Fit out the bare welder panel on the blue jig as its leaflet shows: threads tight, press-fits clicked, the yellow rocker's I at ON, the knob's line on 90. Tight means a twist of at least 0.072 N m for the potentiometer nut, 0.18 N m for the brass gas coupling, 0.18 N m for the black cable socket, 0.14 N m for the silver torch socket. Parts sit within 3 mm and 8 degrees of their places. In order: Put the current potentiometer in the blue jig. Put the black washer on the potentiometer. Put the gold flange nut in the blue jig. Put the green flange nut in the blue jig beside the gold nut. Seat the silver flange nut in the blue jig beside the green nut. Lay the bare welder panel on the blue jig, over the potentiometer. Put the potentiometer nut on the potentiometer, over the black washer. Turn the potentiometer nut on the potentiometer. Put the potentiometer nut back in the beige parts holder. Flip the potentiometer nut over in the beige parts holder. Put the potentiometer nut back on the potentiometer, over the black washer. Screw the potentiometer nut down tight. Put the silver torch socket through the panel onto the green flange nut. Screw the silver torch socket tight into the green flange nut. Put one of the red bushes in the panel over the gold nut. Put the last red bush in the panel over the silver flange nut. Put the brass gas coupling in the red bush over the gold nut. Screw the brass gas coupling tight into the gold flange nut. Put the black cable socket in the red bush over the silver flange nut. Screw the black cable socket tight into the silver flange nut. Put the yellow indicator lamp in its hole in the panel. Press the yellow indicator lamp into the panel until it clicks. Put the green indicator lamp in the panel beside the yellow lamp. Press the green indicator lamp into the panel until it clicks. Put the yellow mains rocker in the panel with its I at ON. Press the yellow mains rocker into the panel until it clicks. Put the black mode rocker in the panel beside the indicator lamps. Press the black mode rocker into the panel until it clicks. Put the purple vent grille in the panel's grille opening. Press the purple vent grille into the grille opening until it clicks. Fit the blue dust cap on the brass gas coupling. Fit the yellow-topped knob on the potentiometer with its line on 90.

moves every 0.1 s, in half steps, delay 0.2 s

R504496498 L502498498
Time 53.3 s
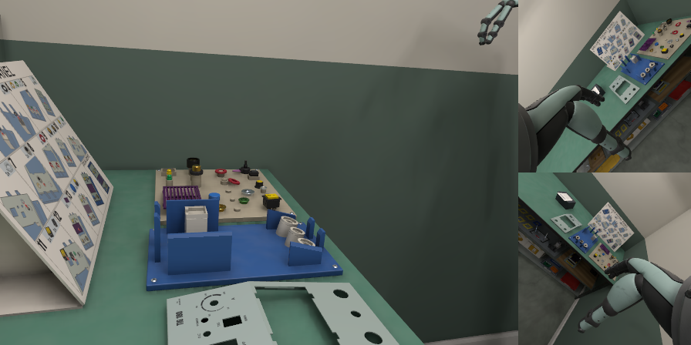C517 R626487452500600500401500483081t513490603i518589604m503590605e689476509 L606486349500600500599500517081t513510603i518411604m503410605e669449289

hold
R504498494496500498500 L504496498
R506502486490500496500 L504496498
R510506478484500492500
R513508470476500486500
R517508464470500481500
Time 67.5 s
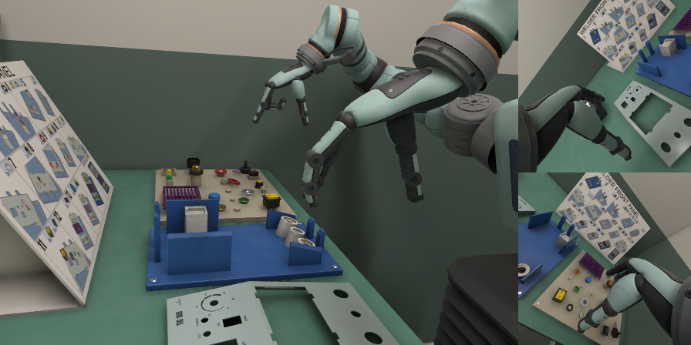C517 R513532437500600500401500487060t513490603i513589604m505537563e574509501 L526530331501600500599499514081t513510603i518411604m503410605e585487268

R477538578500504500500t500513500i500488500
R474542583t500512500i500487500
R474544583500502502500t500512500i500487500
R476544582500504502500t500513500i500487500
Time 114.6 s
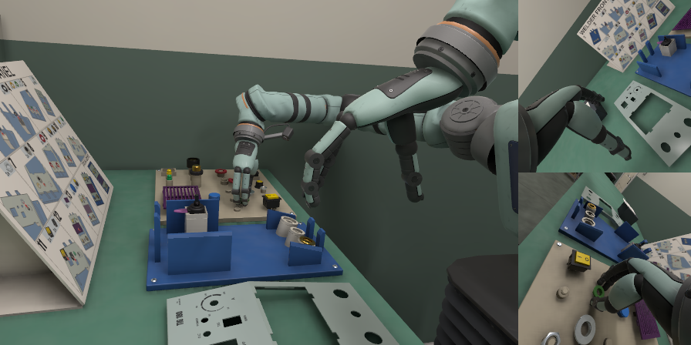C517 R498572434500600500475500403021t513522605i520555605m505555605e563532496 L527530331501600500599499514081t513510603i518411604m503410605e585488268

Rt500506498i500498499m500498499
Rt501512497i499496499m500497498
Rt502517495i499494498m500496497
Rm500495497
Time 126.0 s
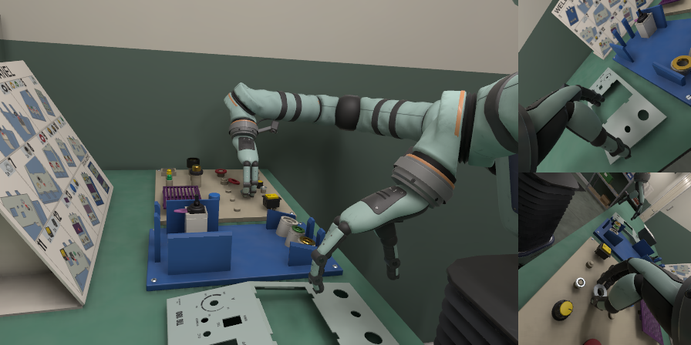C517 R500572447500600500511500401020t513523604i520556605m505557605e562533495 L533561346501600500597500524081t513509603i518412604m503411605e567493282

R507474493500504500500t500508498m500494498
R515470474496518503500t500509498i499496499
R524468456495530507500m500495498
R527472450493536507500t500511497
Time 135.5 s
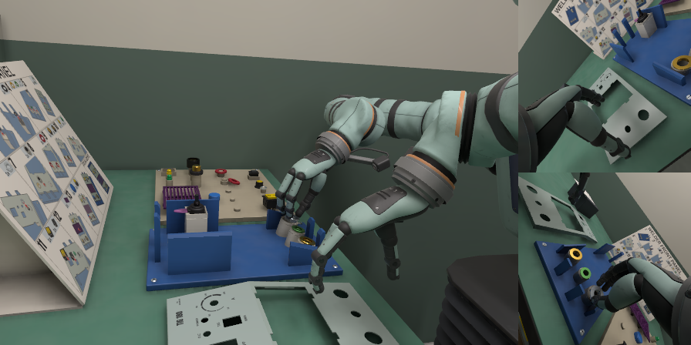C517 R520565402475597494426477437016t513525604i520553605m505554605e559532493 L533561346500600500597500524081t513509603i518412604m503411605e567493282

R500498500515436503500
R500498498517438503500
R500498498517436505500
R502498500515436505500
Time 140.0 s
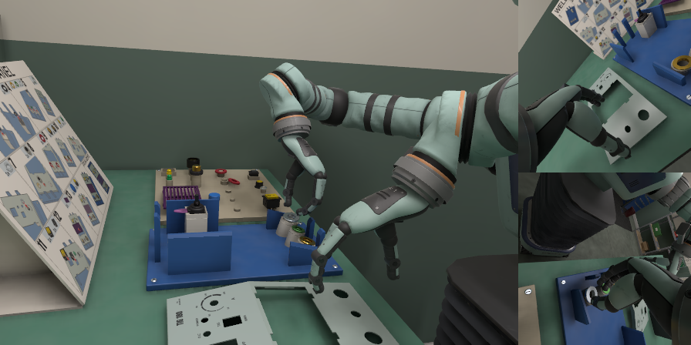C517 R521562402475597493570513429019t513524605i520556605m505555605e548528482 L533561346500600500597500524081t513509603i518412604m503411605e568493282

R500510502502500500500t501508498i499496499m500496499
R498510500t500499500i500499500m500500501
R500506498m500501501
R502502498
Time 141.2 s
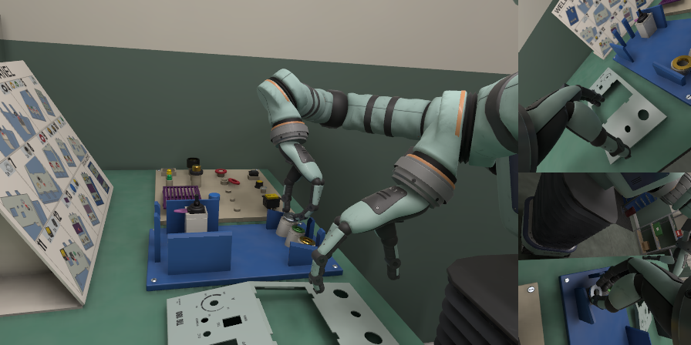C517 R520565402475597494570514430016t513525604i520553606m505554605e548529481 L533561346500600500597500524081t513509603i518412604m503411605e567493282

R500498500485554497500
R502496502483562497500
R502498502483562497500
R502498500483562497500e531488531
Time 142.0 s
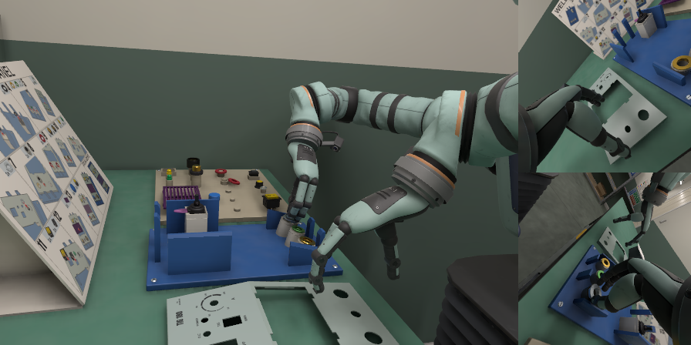C517 R520565402475597495501495400017t513524604i520555606m505554605e559527493 L533561346501600500597500524081t513509603i518412604m503411605e568493282

R504496499483562497500
R502498498483562497500t500501500
R502498498483562497500
R502496498483562497500
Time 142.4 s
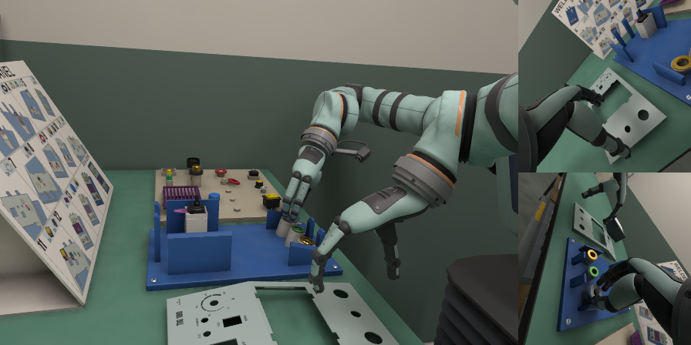C517 R520565402475597495454484413017t513524604i520554606m505554605e562525496 L533561346500600500597500524081t513509603i518412604m503411605e567493282

R502496498485556497500
R502496498492532500500t501501500
hold
R502498500500502500500
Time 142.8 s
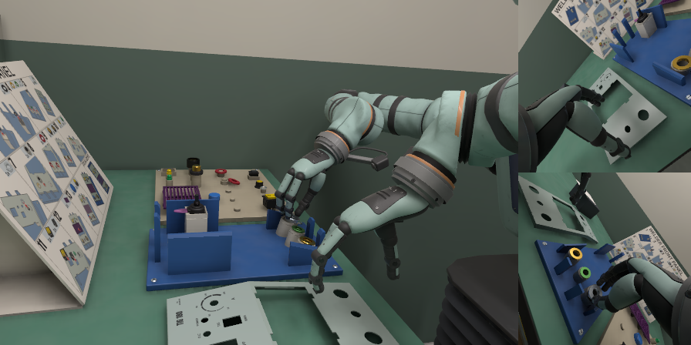C517 R520565402475597494423476441017t512525604i520554606m505554605e559529493 L533561346501600500597500524081t513509603i518412604m503411605e567493282

hold
Rt500499500
R502498500
hold
R502500500
hold
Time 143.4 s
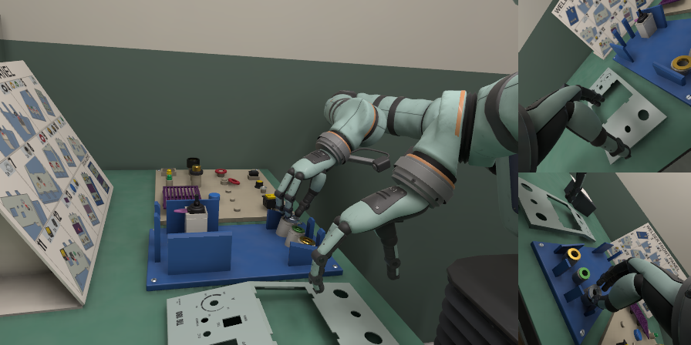C517 R520565402475597494422476443016t512525604i520554606m505554605e558530492 L533561346500600500597500524081t513509603i518412604m503411605e568493282

hold
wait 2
R504494499t501494501i500504500m500505500
R504490501t501491500i500508499m500507500
R504486501
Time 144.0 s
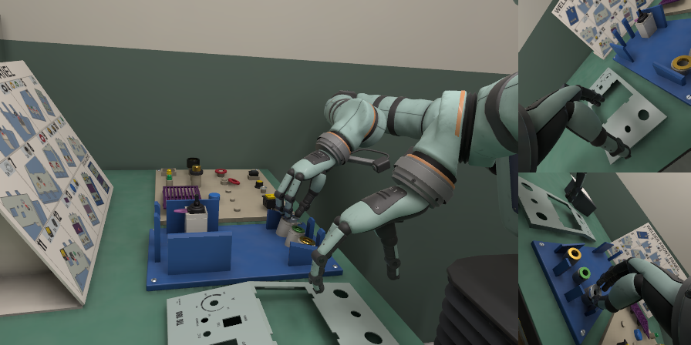C517 R520565402475597494422476443017t512525604i520554606m505554605e558530492 L533561346500600500597500524081t513509603i518412604m503411605e567493282

R506486499t500496500i500504500
R506488499t499500500
R504490499
Ri500499500
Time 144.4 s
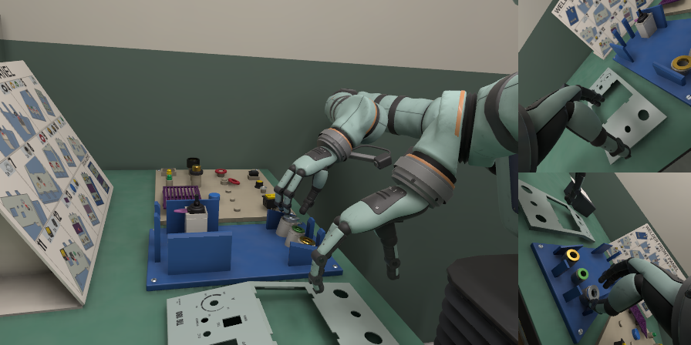C517 R521563402475597494422476443031t513517604i520562605m505561605e559529493 L533561346500600500597500524081t513509603i518412604m503411605e568493282

hold
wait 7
R502494500
hold
hold
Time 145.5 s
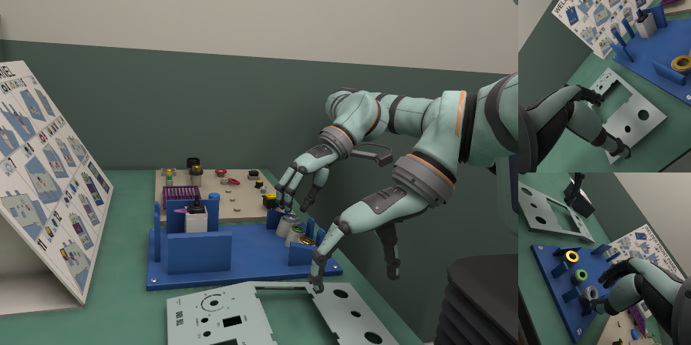C517 R521563402475597494422476443030t512518605i520561605m505561605e559528493 L533561346500600500597500524081t513509603i518412604m503411605e568493282

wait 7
Rt500502500i500499500m500498500
Rt500505500i500495500m500495500
Rm500495500
Rt500505500i500495500m500495500
Rt500502500i500499500m500499500
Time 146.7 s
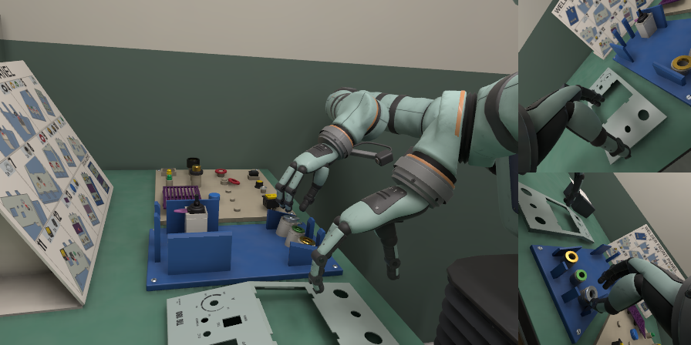C517 R521562402475597494422476443025t513521605i520558605m505558605e559528493 L533561346500600500597500524081t513509603i518412604m503411605e568493282

Rt501506499i500497500m500497499
R502498498t500499500i500499500m500499500
R501504496t500504499i500497499m500497499
R501510496t500499500i500499500m500500501
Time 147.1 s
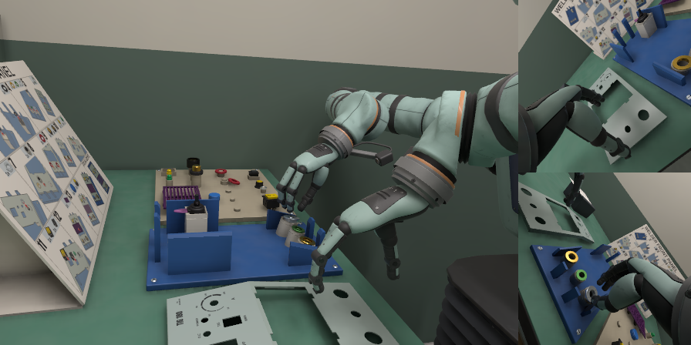C517 R521562402475597494422476443019t513524604i520556605m505555605e559528493 L533561346500600500597500524081t513509603i518412604m503411605e568493282

R502510498
R500506498
R500502500
R500500502m500500499
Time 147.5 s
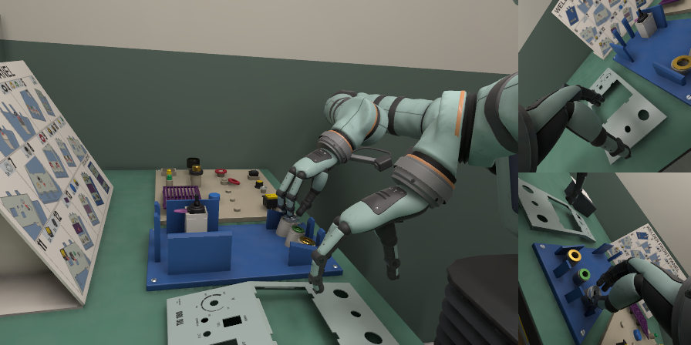C517 R521564402475597494422476443016t513526604i520554605m505554606e558530492 L533561346501600500597500524081t513509603i518412604m503411605e567493282

hold
hold
hold
hold
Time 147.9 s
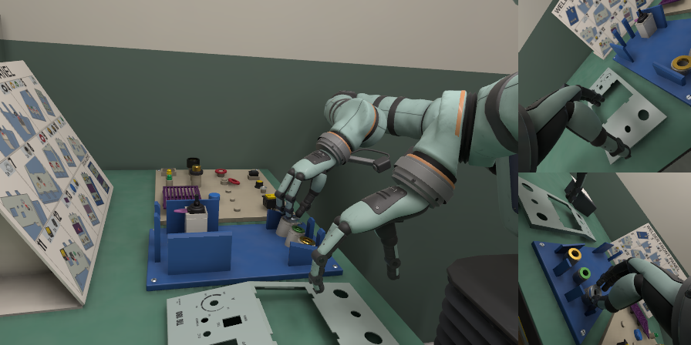C517 R520565402475597494422476443016t513525604i520554605m505554605e558530492 L533561346500600500597500524081t513509603i518412604m503411605e568493282

R502498500506472501500
R502498500515446503500
R502496500517438505500
R502496498515436503500
R502498500515436503500i500499500
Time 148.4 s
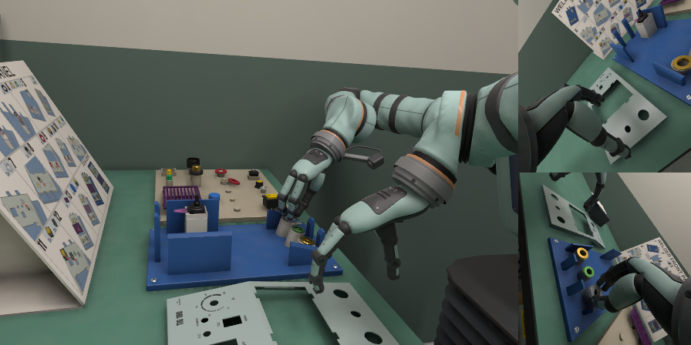C517 R520565402475597495439480423017t513525604i520555605m505554605e561528495 L533561346500600500597500524081t513509603i518412604m503411605e568493282

R502498500515438505500m500500501
R500498500515438505500
R500498500517436503500m500501501
R502498498517436503500
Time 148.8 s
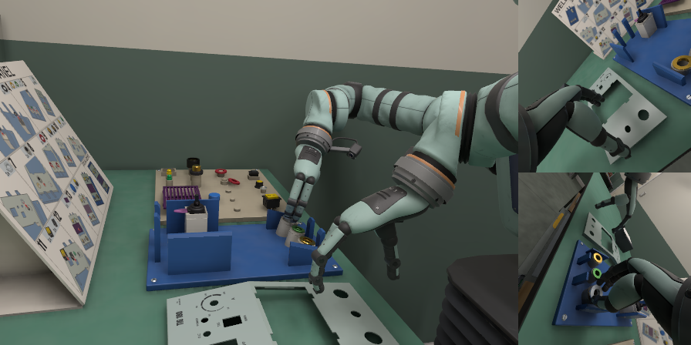C517 R520565402475597494477488403016t513525604i520555606m505553604e562525495 L533561346500600500597500524081t513509603i518412604m503411605e567493282

R502498498517436505500m500503501
R502500500517436505500i500498499
R502500500517438505500m500504502
R502500500519438504500
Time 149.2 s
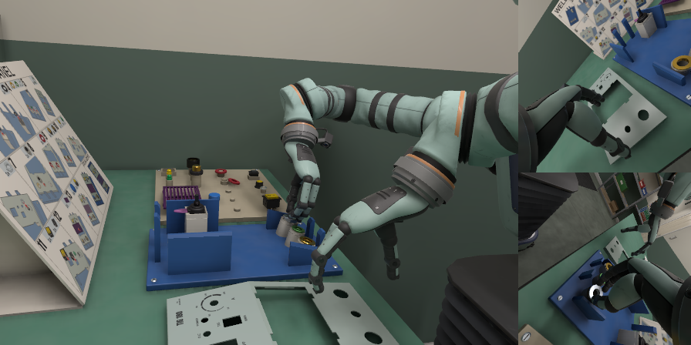C517 R520565402475597493531501405016t513525604i520555606m505552604e557526491 L533561346500600500597500524081t513509603i518412604m503411605e567493282

R500500500517442505500m501504502
R500500500511464504500
Ri500501500m501505502
R502500500502498502500
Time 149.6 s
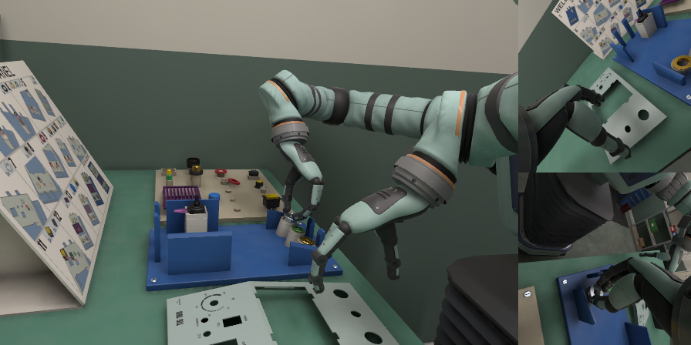C517 R520565402475597493568512428015t513525604i520553605m505553605e549528483 L533561346500600500597500524081t513509603i518412604m503411605e567493282

hold
Rm500504502
hold
Rt500503500i499499500m500499500
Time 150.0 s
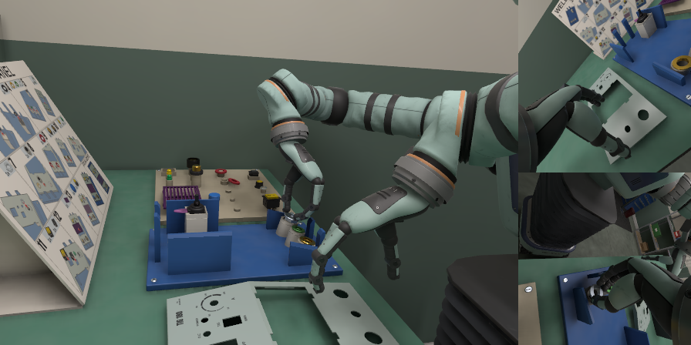C517 R520565402475597493570513430017t513525604i520554605m506554605e548528481 L533561346500600500597500524081t513509603i518412604m503411605e568493282

Rt500508498i499497499m500496498
R502498502t500506499i499498500m500497499
R502494502t500498500i500503500m500502500
R504488501502500500500t500489501i501508501m500508501
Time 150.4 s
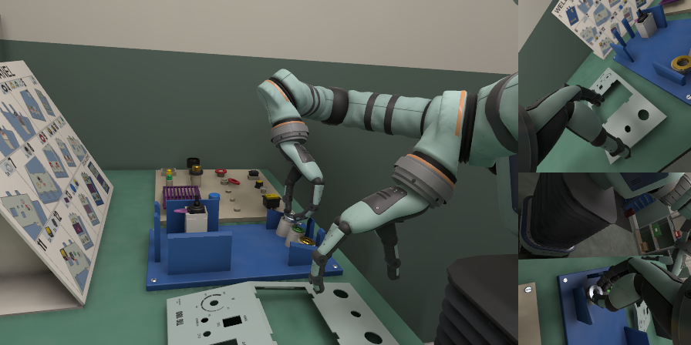C517 R520565402475597493570513430011t513529603i519552604m506552604e548528481 L533561346500600500597500524081t513509603i518412604m503411605e567493282

R506486501t500488501i501508501m500509501
R504488499
R504490499
hold
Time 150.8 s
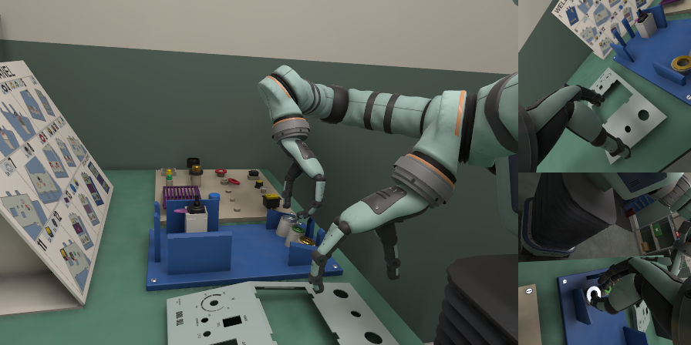C517 R521563402475597494570513430026t513521604i520559605m506559605e548526481 L533561346500600500597500524081t513509603i518412604m503411605e568493282

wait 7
R502496500
hold
hold
hold
hold
Rt500502500i500496500m500497500
Rt500504500i500494500m500495500
Ri500494500m500495500
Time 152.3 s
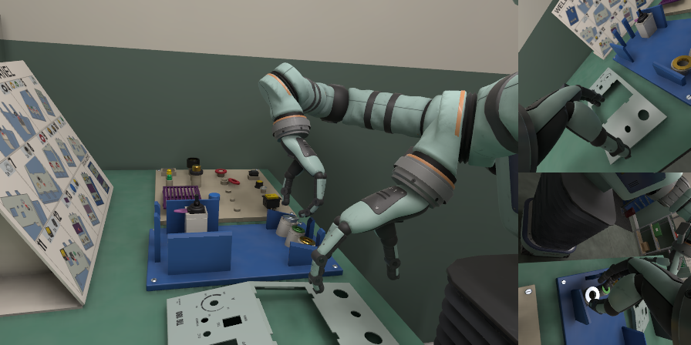C517 R521562402475597494570513430030t513518604i520560606m506561605e548526481 L533561346500600500597500524081t513509603i518412604m503411605e568493282

Rt500504501m500495500
Rt500503501
Rt500502499i500498499
R502498500t500502500i500500499
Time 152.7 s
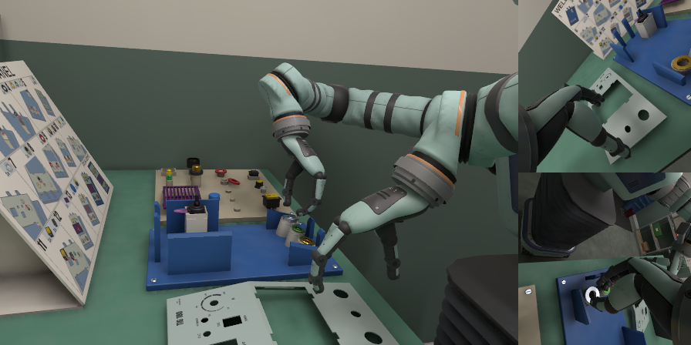C517 R521562402475597494570513430020t513522605i520554606m506555605e548526481 L533561346500600500597500524081t513509603i518412604m503411605e568493282

R500504500
R498510498500500502500i500501500
R498508498
R500504500
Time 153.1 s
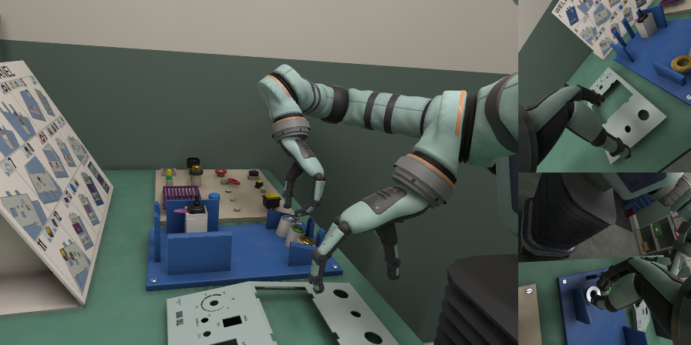C517 R521563402475597494570513430017t513524605i520554605m506554605e548526481 L533561346500600500597500524081t513509603i518412604m503411605e568493282

R502502500
hold
R500500500m500501500
hold
